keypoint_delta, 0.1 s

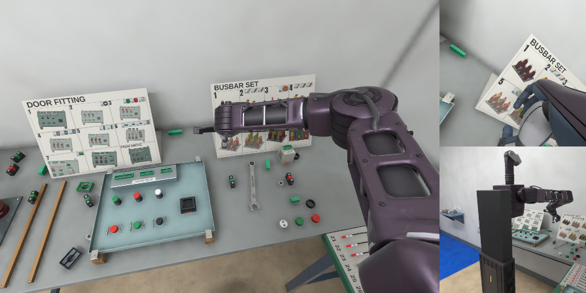R 17 515 478, 2 100 1, 8 -1 100, 17, tips 14 19 91, 14 61 92, 6 37 62, -8 33 56, -18 33 50. Base. Head -9 49. Camera 717, 0 75 66, 100 0 0

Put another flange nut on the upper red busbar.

R540521491510500496496500505t500500500i500500500m500500500l500500500 B500500500
